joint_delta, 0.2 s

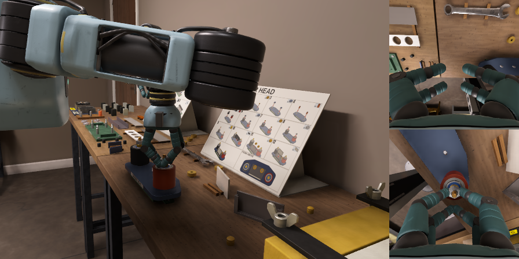R joints 79 46 -87 134 -99 92 -60, 318 -109 108, 0 0 -100, 85 -52 1, 12, tips 18 -13 130, 19 14 131, -19 4 128, -19 -5 128. L joints 106 66 -96 116 -80 94 -39, 423 261 205, 0 -1 -100, 2 -100 1, 24, tips 19 20 109, 19 -20 109, -19 -19 109, -19 20 109. Torso joints 734. Base. Camera 62 -745 334, 46 86 -21, 88 -47 3

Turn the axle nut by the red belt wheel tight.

R482480515503495516875488t500533478i500453459m500463465r500537466 L500500500500500500500501t500500500i500500500m500500500r500500500
